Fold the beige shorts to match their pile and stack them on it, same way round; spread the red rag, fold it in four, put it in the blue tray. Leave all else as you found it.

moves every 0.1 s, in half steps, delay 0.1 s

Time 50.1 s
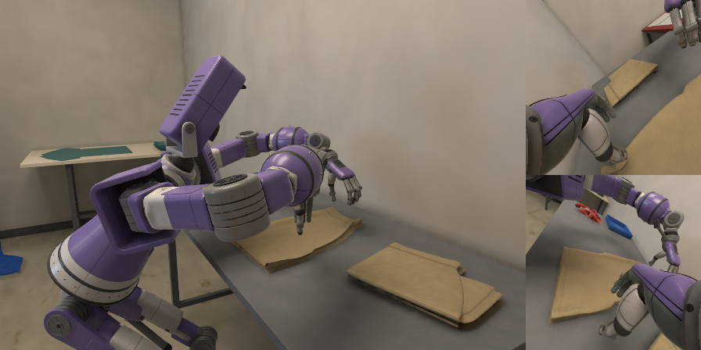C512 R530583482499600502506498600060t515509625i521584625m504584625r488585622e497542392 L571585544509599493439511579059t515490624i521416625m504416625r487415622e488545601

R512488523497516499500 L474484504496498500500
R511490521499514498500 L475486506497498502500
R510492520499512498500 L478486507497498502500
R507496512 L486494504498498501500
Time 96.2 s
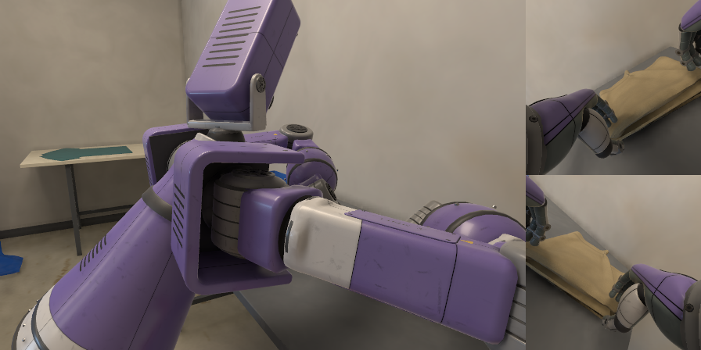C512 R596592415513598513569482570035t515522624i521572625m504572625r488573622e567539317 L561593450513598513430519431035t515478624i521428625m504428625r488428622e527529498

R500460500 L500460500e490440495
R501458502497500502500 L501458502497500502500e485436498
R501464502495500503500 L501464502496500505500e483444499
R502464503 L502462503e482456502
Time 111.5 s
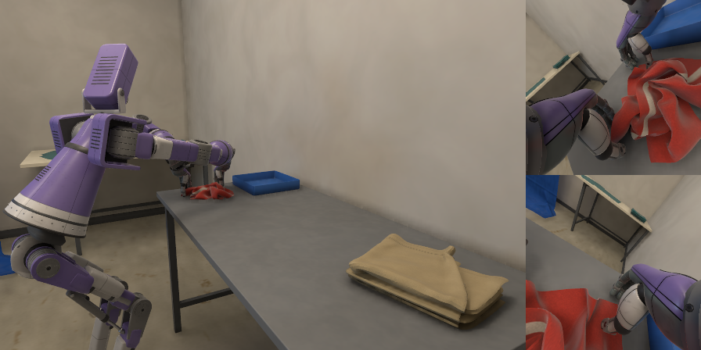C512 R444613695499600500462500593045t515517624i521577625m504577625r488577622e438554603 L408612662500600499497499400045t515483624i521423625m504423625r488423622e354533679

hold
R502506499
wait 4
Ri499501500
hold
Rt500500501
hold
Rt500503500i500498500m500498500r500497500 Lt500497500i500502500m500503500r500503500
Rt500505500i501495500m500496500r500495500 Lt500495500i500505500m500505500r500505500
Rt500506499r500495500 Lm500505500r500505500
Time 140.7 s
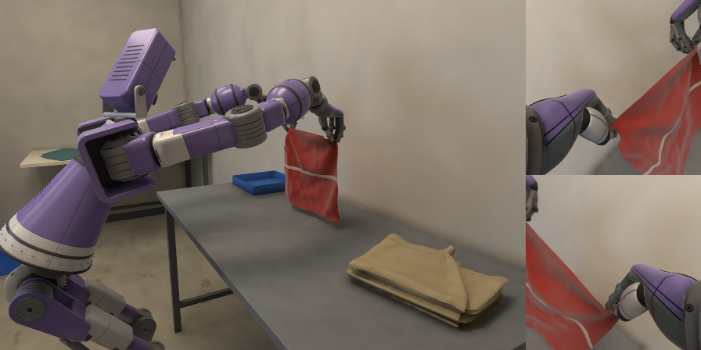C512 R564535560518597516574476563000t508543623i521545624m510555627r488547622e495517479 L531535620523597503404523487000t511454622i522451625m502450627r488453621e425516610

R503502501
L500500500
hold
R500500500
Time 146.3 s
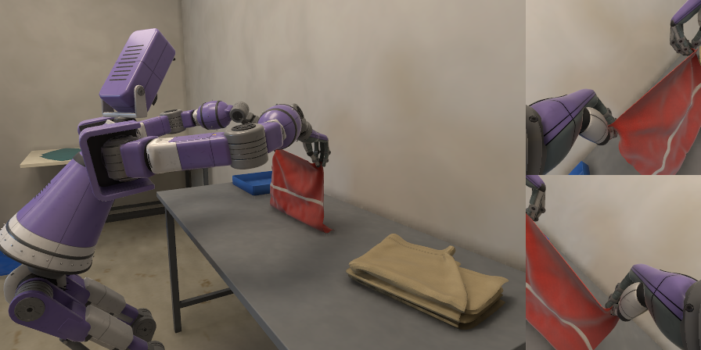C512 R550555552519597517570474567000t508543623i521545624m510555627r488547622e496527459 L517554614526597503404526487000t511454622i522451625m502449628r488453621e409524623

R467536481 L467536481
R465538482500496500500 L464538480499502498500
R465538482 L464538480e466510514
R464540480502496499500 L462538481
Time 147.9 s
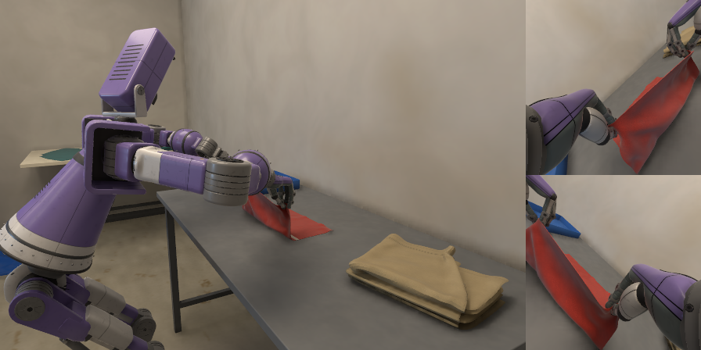C512 R519588536520595523562469572000t507543623i521545624m510555627r487547622e488542432 L486588597530595503405530491000t511454622i522451625m502449628r488453621e384540632

R465538482 L465538482e477520500
R467538481503496501500 L467538481499502498500e477522500
R467534481 L468536482499502498500e478520499
R467536481502498499500 L465536482
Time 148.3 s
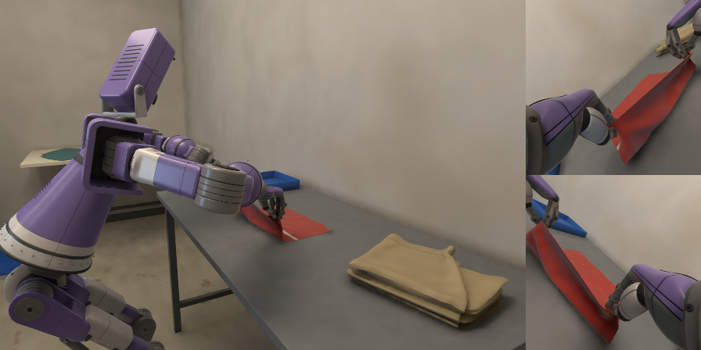C512 R512596532520595524560468573000t507543623i521545624m510555627r487547622e485545428 L479596593531595502405531492000t511454622i522451625m502449628r488453621e380544632

R468530482502496499500 L466530483502502499500
R468530482 L466528483
R468526482500498500500 L468526482500502500500
R468524482 L468524482
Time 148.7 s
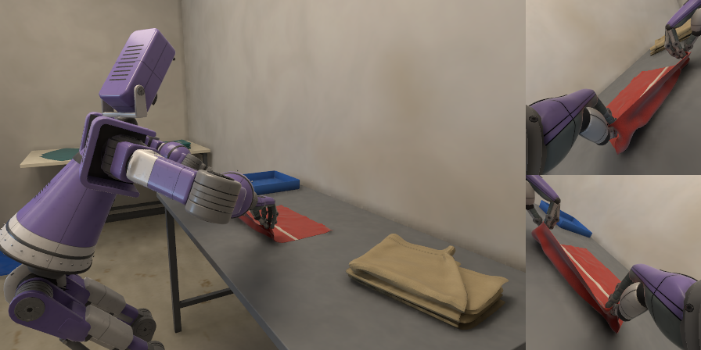C512 R505602528520595526559467574000t507543623i521545623m510555627r487547622e482548424 L472602589532595503406532493000t511454622i522451625m502449628r488453621e375548632

R468522482 L468522482
R469520484 L468518482
R469518484 L469518484
R472514485 L472516485
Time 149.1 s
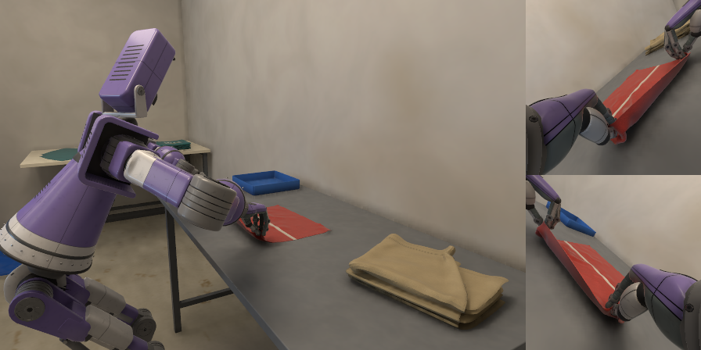C512 R498607525520595526558467574000t507543623i521545623m510555627r487547622e479550421 L465606586532595503406532493000t511454622i522451625m502449628r488453621e371551631

R472514485 L474514485
R475512487 L475512487
R485506491 L483506492
R495502496
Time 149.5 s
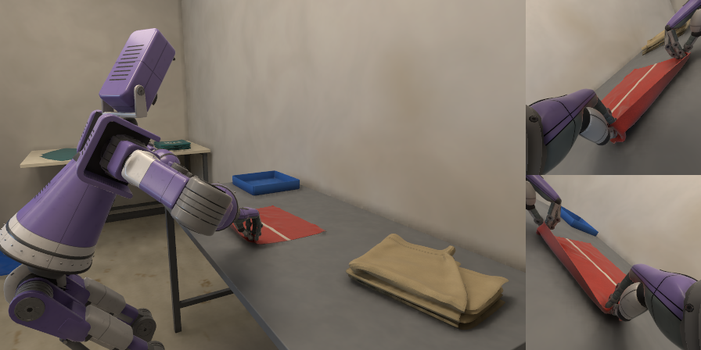C512 R493609522520595526558468574000t507543623i521545623m510555627r487547622e477551419 L460609583532595502406532493000t511454622i522451625m502449628r488453621e368553631

hold
hold
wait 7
L500500500499500498500
hold
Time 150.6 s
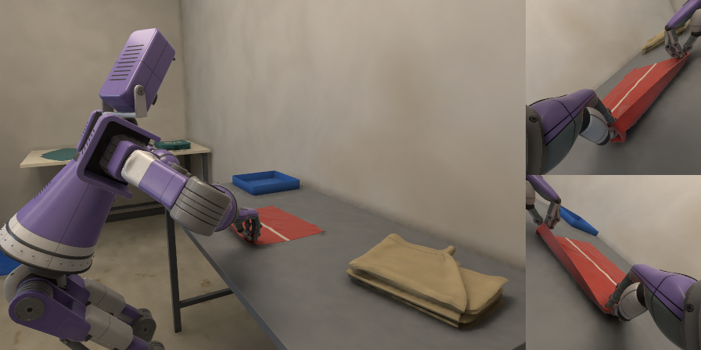C512 R493609522520595525558468574000t507543623i521545623m510555627r487547622e476551418 L460609583532595502405532493000t511454622i522451625m502449628r488453621e368553631

hold
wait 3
R499500498498500501500t512533482i498485492m495485492r500502500 L500502500501500502500t509471483i497521489m503513491r499497501
R499500498495500503500t509511494i500502499m495497496r500508500 L498502501501500506500t506491495i499502498m502499496r499491501
R499500498493500504500t508485501i500525503m496513499r499520501 L498500501501500509500t504518502i500483501m501488498r499481501
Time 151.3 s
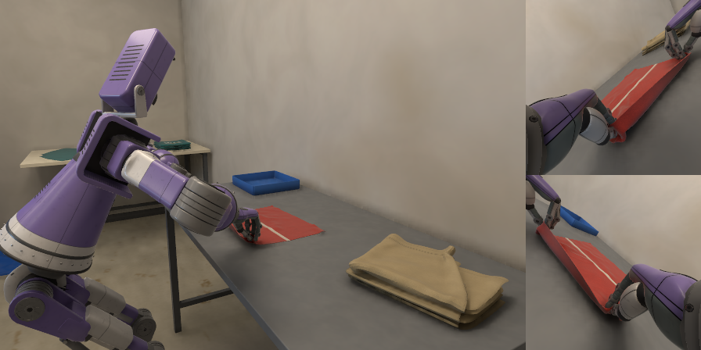C512 R493609522520595525558468574000t507543623i521545623m510556627r487547622e476551418 L460609583532595502406532493000t511454622i522451625m502449628r488453621e368553631

R499500498493498504500t509475502i500526502m498514498r499521500 L497498499498500508500t504527503i500476501m501479499r500478501e509486504
R496500498494498506500t509471503i499523501m498517499r501516500 L497500499498500508500t505531503i499476500m501480499r501485500
R498500497493500507500t502484501i500513499m499510499r501510499 L497500499499500510500t502519501i499486499r501490499
R498500497492500505500t500495500i500505500m500505500r501507500 L498500501499500510500t500506499i499496499m500496499r500494499
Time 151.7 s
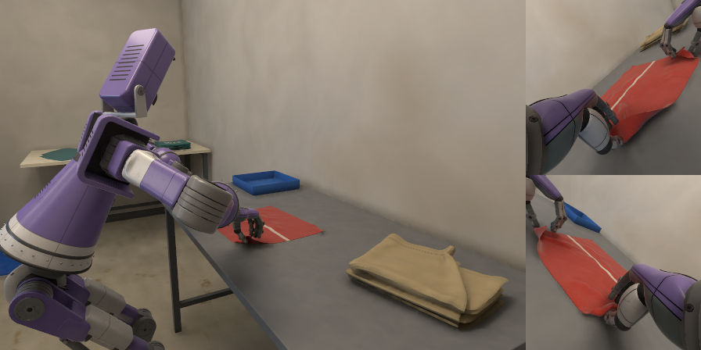C512 R492610521517596521559473576024t514528624i521567626m505568625r487567622e477550419 L459609583527596502404527493023t514471624i522433626m504433626r487433623e369551631

R499500498492500505500t499501500 L497500499499500510500t500499500
R497498499492500505500r500502500 L497500499499500510500i500501500m500501500r500498500
R499498498493500507500m500499500 L497500499499502510500
R499500498494500506500 L498500501500500507500
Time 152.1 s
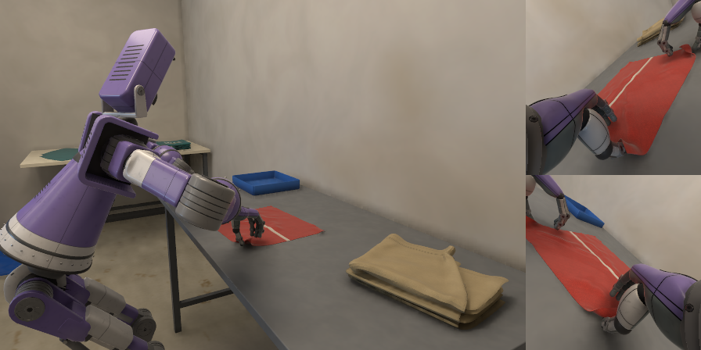C512 R491610520512598515560481578041t515519624i521575625m504575625r488575622e479549420 L458609583519598501402519493041t515482624i521425625m504425625r487425622e371549632

R499500498495500503500 L498500501500500507500
R499500498497500502500
hold
hold
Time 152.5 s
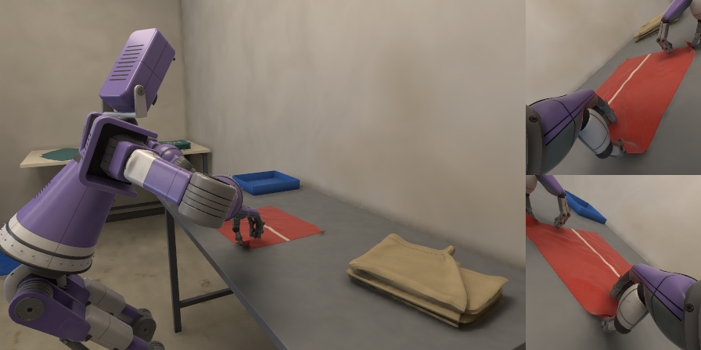C512 R491610520509599512560485578040t515519624i521575625m504574625r488575622e479549421 L457610583514599501401515493041t515481624i521425625m504426625r487425622e373549632

R500500500
R499500498 L498500501
R496500493497498502500 L492500503499502503500
R494500487495496503500 L485500502499504506500
R495500484493494504500 L483500503500506507500
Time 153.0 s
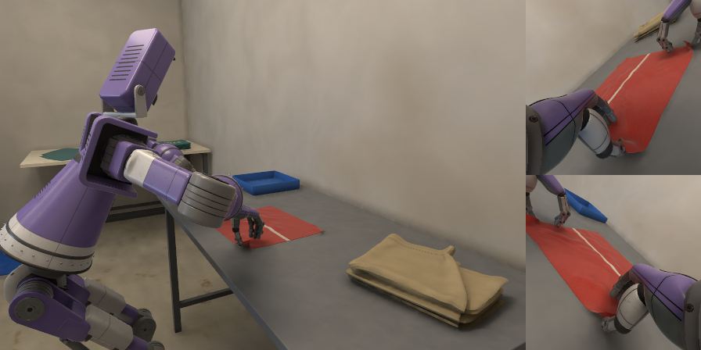C512 R491610519508599510560487579040t515519624i521575625m504574625r488575622e479548421 L456610583513599501401513494041t515481624i521425625m504426625r487425622e372548632

R496500482492492505500 L483500506501506509500
R497500480492492505500 L484500508500508512500
R498498482491492508500 L484498508500508512500
R500498486491492508500e500484500 L489498509500508512500
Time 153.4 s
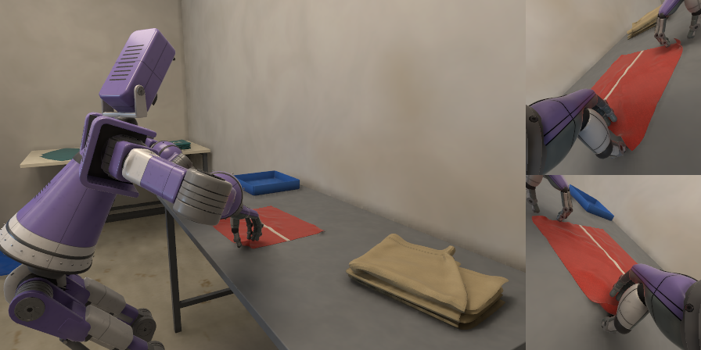C512 R490609515505600505556493582040t515519624i521575625m504574625r488575622e478546418 L453610584507600500400507498041t515481624i521425625m504426625r488425622e369546632

R504498491492494505500 L492498510500506512500
R506492494493500504500 L496494509498502508500
R508486495495504503500 L499486510499496506500
R511478495497506502500 L505476511500494504500
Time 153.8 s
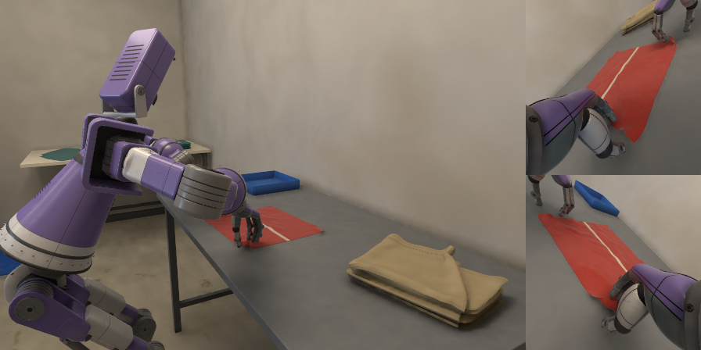C512 R490608512500600499554501584040t515519624i521575625m504574625r488575622e478543418 L451608586500600500400500502041t515481624i521425625m504426625r488425622e368544632

R515472498497506502500 L507470512500492504500
R515466502497506502500 L512466511500494504500
R518462506497506502500 L513464513500494504500
R518464506497506502500 L515466512
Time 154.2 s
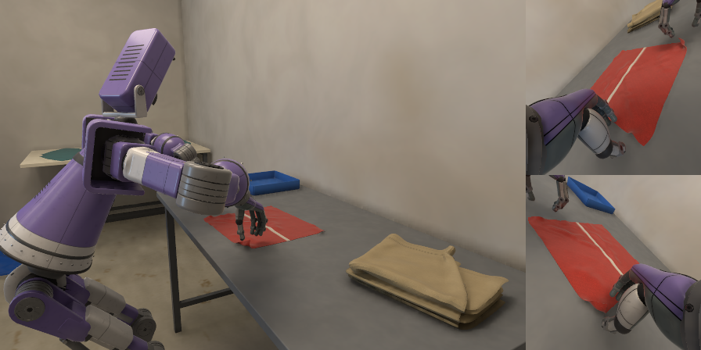C512 R493602512498600497558504582040t515519624i521575625m504574625r488575622e478541419 L452602588496600500400496497041t515481624i521425625m504426625r488425622e369541633

R516468507497504502500 L514468510501496502500
R509482504498502501500 L508482505
L504492502500498500500
hold
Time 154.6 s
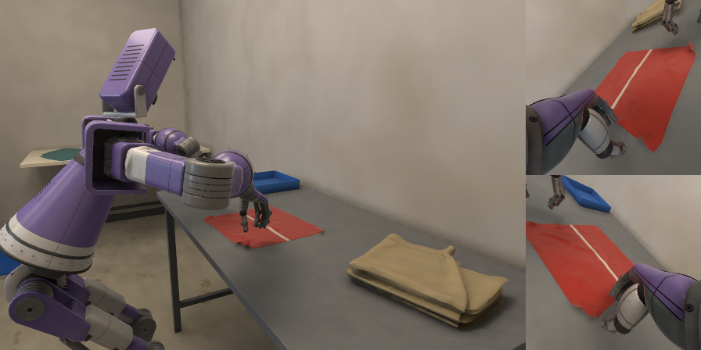C512 R496597513497600495560506580040t515519624i521575625m504574625r488575622e480540420 L454597590495600500400495495041t515481624i521425625m504426625r488425622e371539633

L500500500
Rt500503500i500497500m500498500r500497500 Lt500497500i500502500m500502500r500502500
R495502503t500505500m500499500 L497504492500502500500t500495499m500501500
R492504505502502499500t501516497i500491498m500496499 L498506485t501484497i500508499m500504499
R488506507t500503500i500498500m500499500 L497510480500504500500t500497500i500501500m500501500e510500501
R488508507503502498500t500497500i500501500 L496512479500504500500t500489498i500507499m500504499e512500500
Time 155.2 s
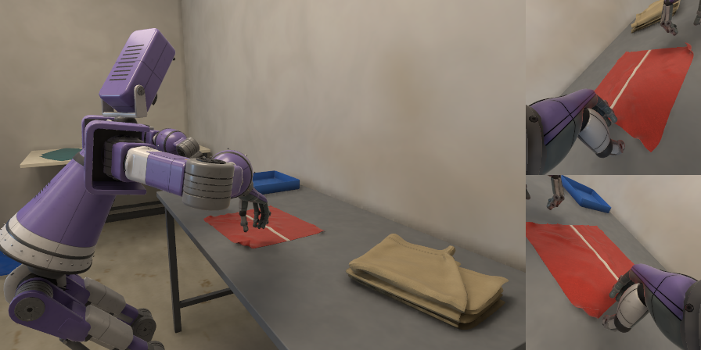C512 R495597514497600496560505580032t515525624i521571625m504573625r488572622e480540421 L454598589495600500400495495032t516475624i521428625m504427625r488427622e372539633

R485510507503504498500 L495514477500504500500t499508502i500497501m500500501e512504500
R485512507 L494516475498506501500e513506499
R485516507502504499500 L493518474498506501500
R485518507503504498500 L494518475500506500500
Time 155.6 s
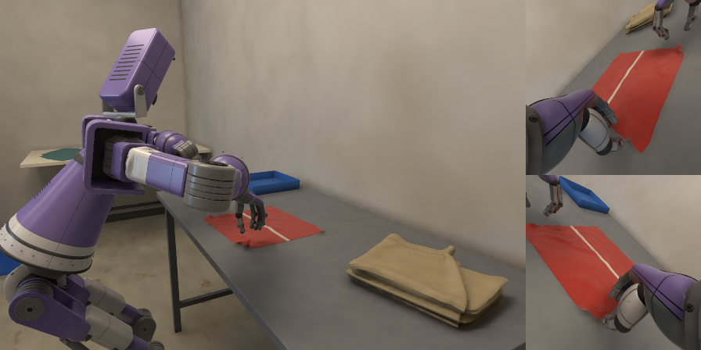C512 R492599515498600498562503578034t515522624i521571625m504572625r488572622e481541422 L453601584495600500400495499030t515475624i521430625m504429625r488427622e374540633

R487518506 L492520476500506500500t500501500
R487520506503502498500 L492522479500506500500
R489522505502504499500 L493522481
R489524505e506508510 L492520484
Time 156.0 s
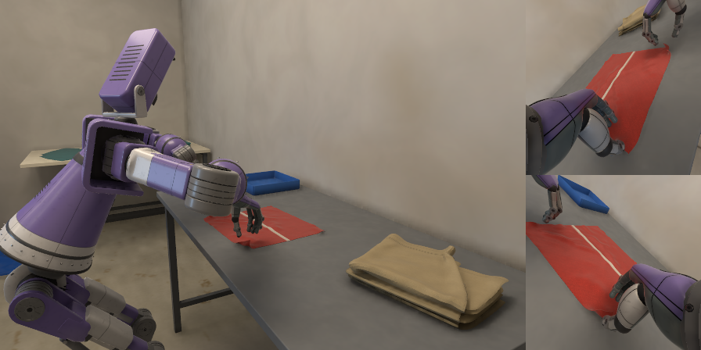C512 R489603517500600500564500577035t515522624i521571625m504572625r488572622e481544423 L452605579495600500400495503035t515478625i521428626m504429625r488427622e376542633

R490524504500504500500e507506512 L493520485
R493524504 L493520488
R494524501500504500500 L494520490
R496520500 L495516492
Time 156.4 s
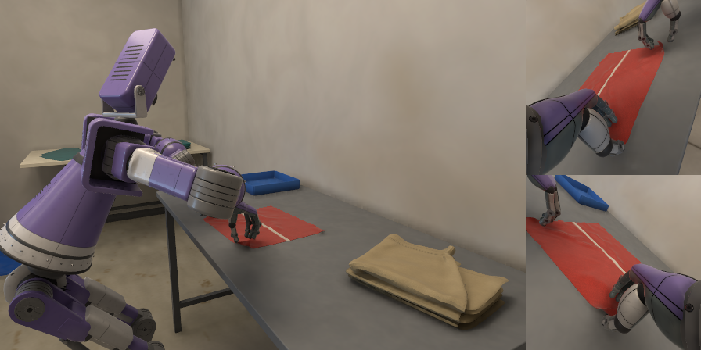C512 R487608517500600500566500575035t515522624i521571625m504572625r488572622e483546425 L450609576495600500400495503035t515478625i521428626m504429625r488427622e378545632

R498512501 L497510495
hold
hold
hold
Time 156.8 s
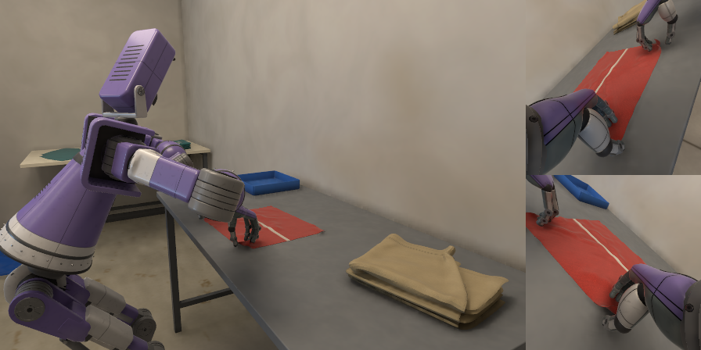C512 R487611518500600500567500575035t515522624i521571625m504572625r488572622e483547426 L449611575495600500400495503035t515478625i521428626m504429625r488427622e378547632

R500502500
R500504500 L500504500
R500506500 L500506500
L500506500
R500504500 L500506500
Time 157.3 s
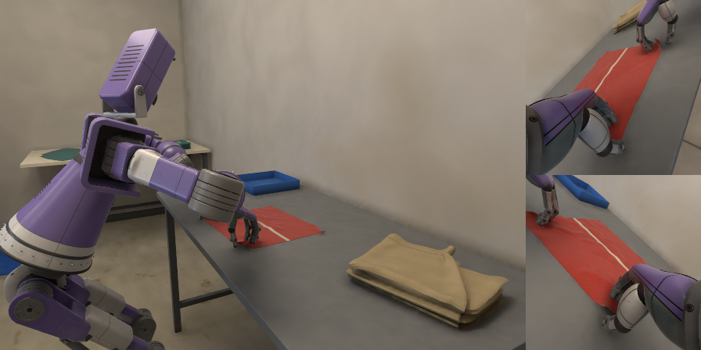C512 R487612518500600500567500575035t515522624i521571625m504572625r488572622e483548426 L449612575495600500400495503035t515478625i521428626m504429625r488427622e378547632

R500506500 L500506500
R500506500 L498506501
R500506500 L498508501
R500506500 L497506499m500499500
